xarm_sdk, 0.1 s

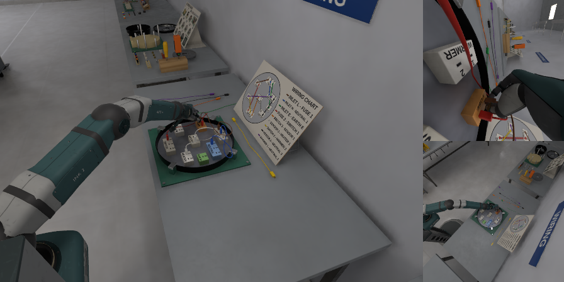R 638 -601 63, 0 -67 -74, 99 -10 9, 2, tips 12 36 124, 17 61 126, 7 45 63. Base. Camera -305 -283 766, 71 -28 -65, -37 -93 0
arm.set_servo_cartesian([637.8, -601.3, 62.9, 173.0, 41.7, 79.6])
arm.set_gripper_position(14)
arm.move_thumb(12.1, 36.1, 123.6)
arm.move_index(16.8, 60.6, 126.3)
arm.move_middle(6.8, 44.9, 62.6)
base.move(0.0, 0.0, 0.0)

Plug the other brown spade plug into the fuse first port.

arm.set_servo_cartesian([639.3, -597.7, 67.7, 172.9, 41.7, 79.6])
arm.set_gripper_position(50)
arm.move_thumb(12.7, 32.9, 123.5)
arm.move_index(16.9, 62.6, 126.0)
arm.move_middle(6.7, 45.2, 63.4)
